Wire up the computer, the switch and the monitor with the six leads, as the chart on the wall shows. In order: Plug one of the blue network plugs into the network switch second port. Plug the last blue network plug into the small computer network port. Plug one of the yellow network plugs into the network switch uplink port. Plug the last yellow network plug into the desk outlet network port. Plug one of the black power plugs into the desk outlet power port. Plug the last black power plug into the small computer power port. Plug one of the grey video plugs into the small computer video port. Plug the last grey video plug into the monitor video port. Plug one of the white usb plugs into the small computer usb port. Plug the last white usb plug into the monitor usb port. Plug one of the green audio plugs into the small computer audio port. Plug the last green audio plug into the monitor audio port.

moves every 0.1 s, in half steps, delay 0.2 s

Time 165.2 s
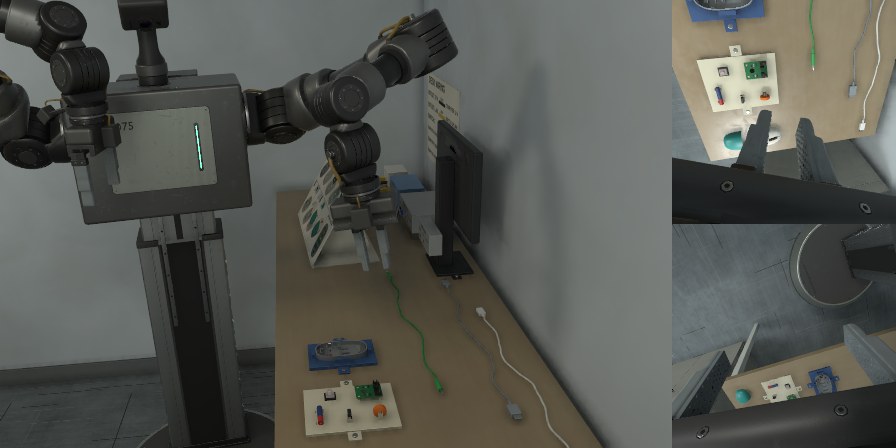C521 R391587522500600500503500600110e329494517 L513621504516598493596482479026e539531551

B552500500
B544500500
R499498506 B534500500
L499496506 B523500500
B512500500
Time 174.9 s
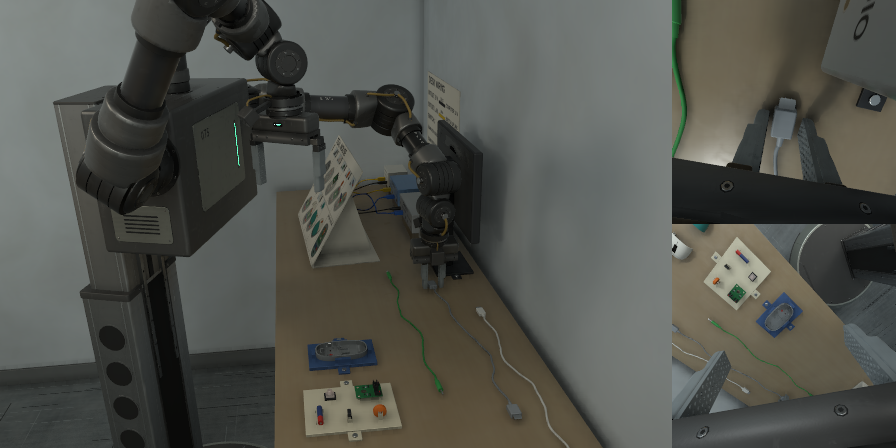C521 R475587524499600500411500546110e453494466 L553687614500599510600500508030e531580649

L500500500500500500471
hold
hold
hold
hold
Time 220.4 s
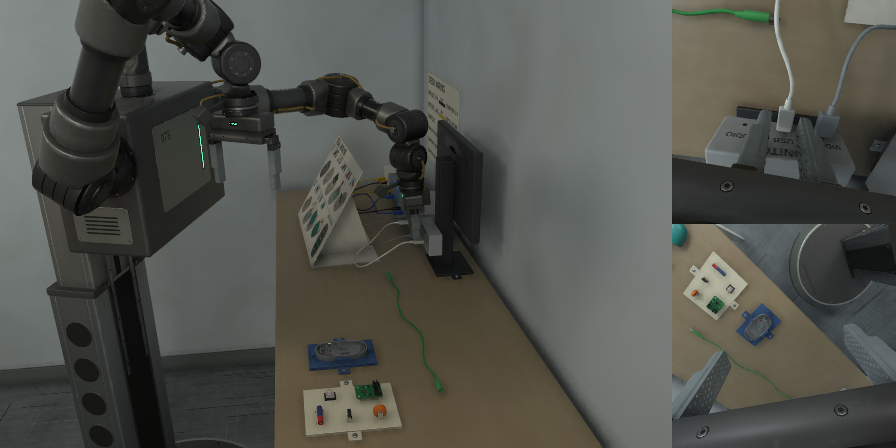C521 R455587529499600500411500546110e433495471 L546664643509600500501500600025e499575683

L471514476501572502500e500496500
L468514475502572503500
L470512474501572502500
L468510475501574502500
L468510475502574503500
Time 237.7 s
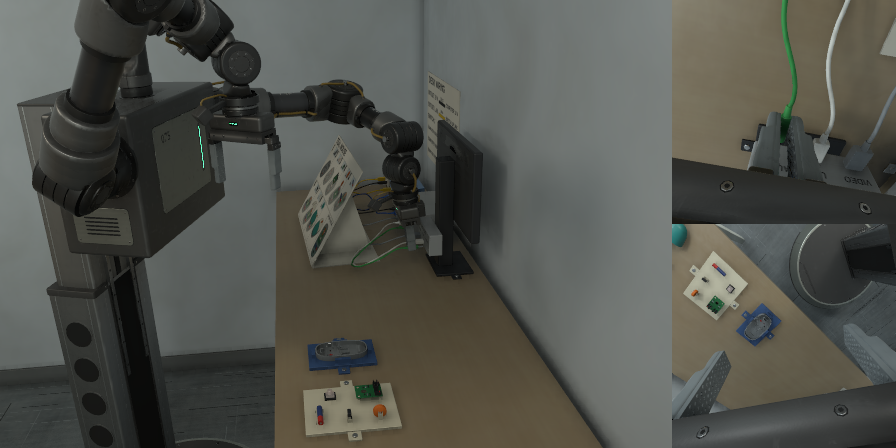C521 R455587529500600500411500546110e432495471 L542669633512599501493500600009e501579679

hold
L501498502
L504498502
L507498500
L507498500
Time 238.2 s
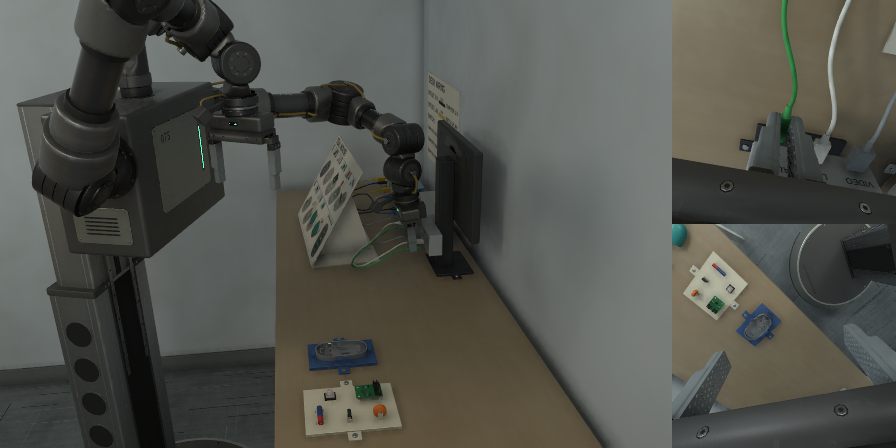C521 R455587529500600500411500546110e432495471 L543669633512599501493500600009e501580678

L507498500
L507500500
L509500499
L510500501
hold
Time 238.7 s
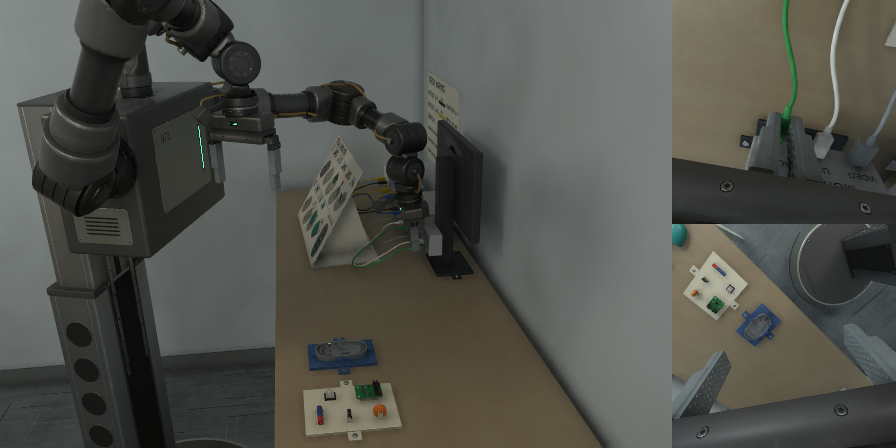C521 R455587529500600500411500546110e432495471 L544669633512599501493500600009e502580678

hold
hold
L506498501
L510498501
L513498501
L515498502
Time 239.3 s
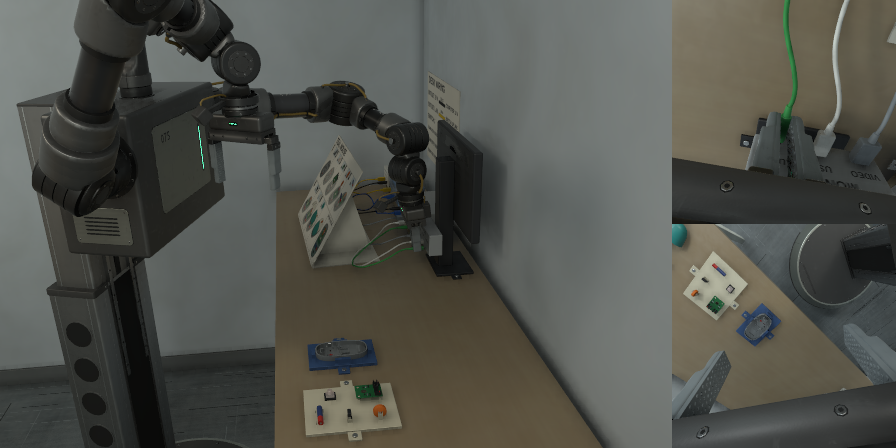C521 R455587529500600500411500546110e432495471 L545669633511599501493500600009e502580677

L515498502
L518498503
L521498503
L524498504
L523498502
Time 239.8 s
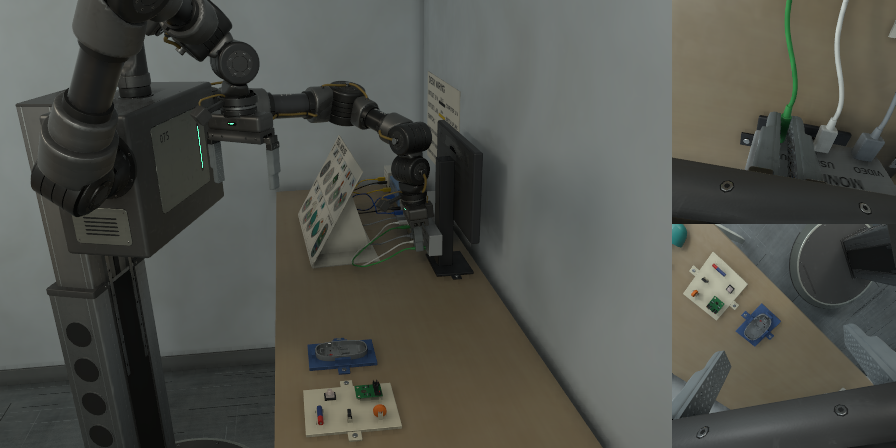C521 R455587529500600500411500546110e432495471 L547669633510599501493500600009e503580675

L524498504
L528498503
L534498505
L506504501500500500500
hold
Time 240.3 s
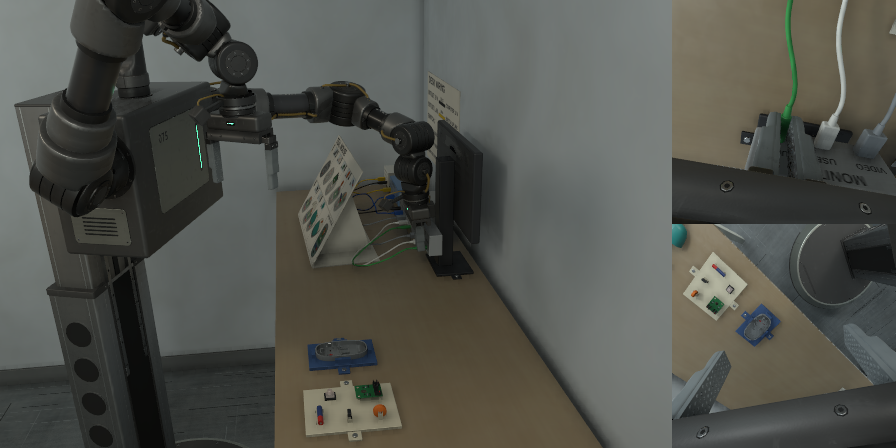C521 R454587529500600500411500546110e432495471 L548669633509600501493500600009e504580674

hold
hold
hold
hold
L503502501
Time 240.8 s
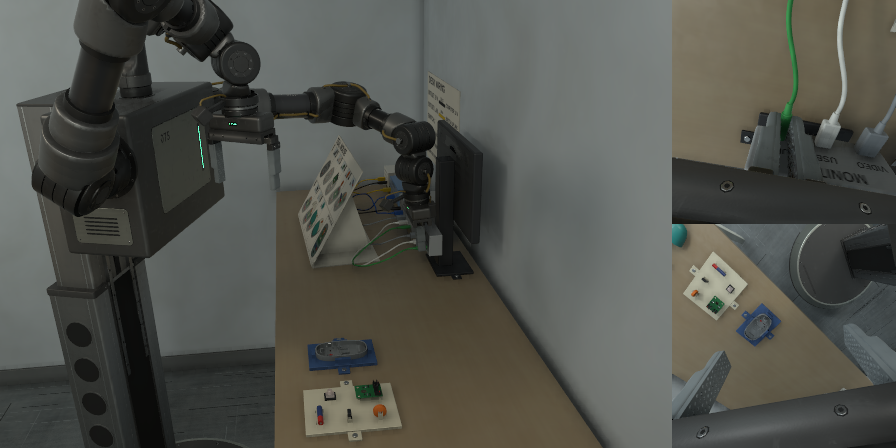C521 R455587529500600500411500546110e433495471 L548669633509600501493500600009e504580674

hold
hold
hold
L500502500500500500510
hold
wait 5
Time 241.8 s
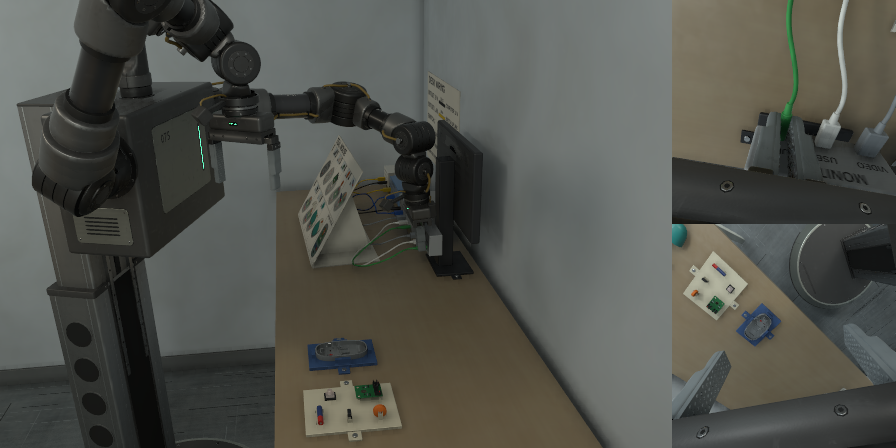C521 R455587529500600500411500546110e432495471 L548669633509600501493500600009e504580674

hold
L500498500
L500488500
L497474499500500500504
L492460498e496474509
L487450499500500500515e495456510
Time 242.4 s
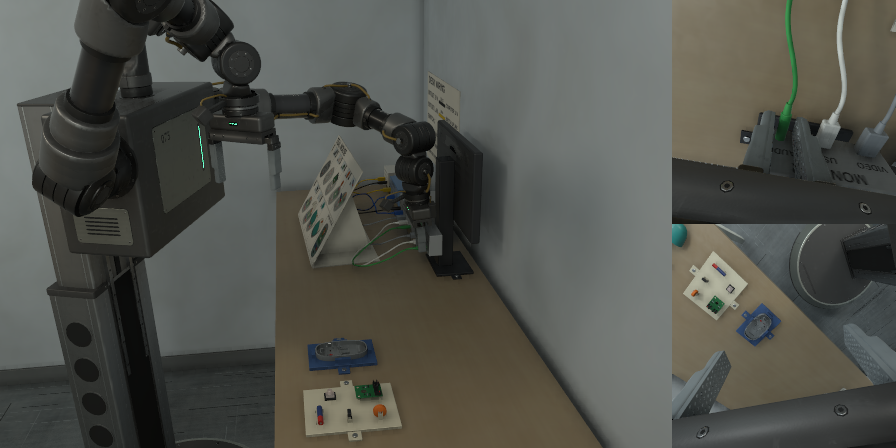C521 R455587529500600500411500546110e432495471 L548669634509600501493500600019e504580675

L476442499e492444514
L463436497500500500520e489432516
Re497504499 L450434496e484428520
L446424494500500500508e480418517
L450432496e479430516
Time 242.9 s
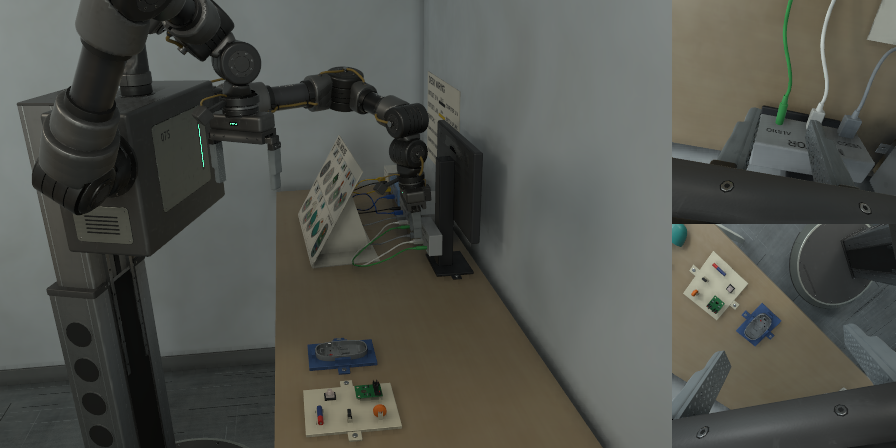C521 R455587529499600500411500546110e433495471 L543657633509600501494500600052e502569678

L462448496
L479472497499500503500
hold
hold
hold
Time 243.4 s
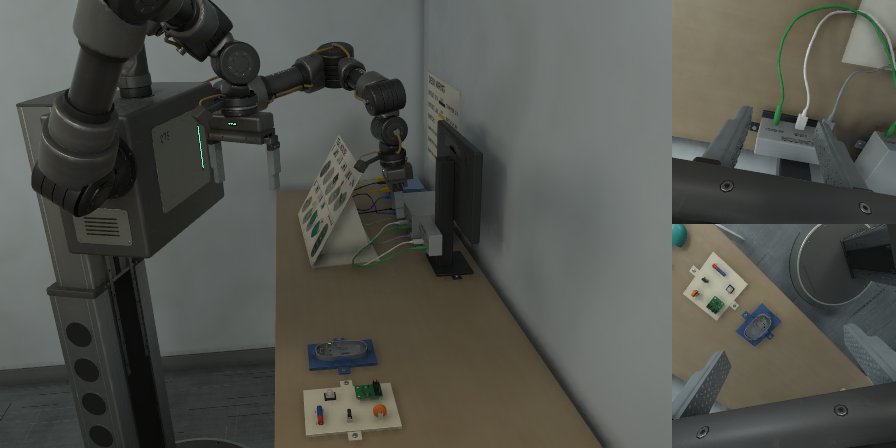C521 R455587529500600500411500546110e432495471 L533642632509600501493500600060e498555681

hold
hold
hold
hold
hold
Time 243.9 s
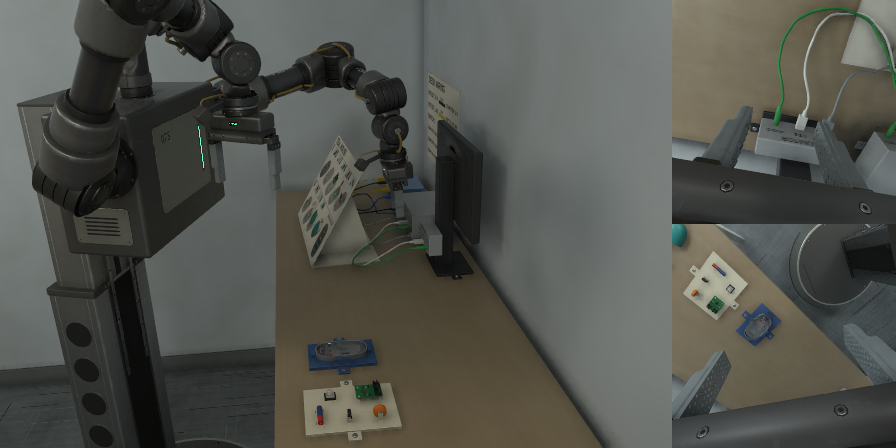C521 R455587529500600500411500546110e432495471 L533642632509600501494500600060e498555681

hold
hold
hold
hold
hold
